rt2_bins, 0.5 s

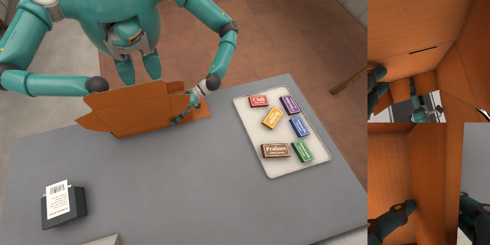R 447 -130 31, 0 -9 -100, -1 -100 9, 30, tips 0 -25 145, 12 22 147, -12 22 146. L 499 114 46, 16 -87 -46, 95 0 32, 112, tips 0 65 146, 12 -64 147, -12 -64 147. Base. Camera 862 90 753, -39 9 -92, 26 96 -1

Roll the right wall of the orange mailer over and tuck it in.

0 128 128 128 128 128 128 255 128 154 116 128 109 119 128 109 120 128 128 128 128 128 128 31 128 128 128 128 128 128 128 128 128 128 128 128
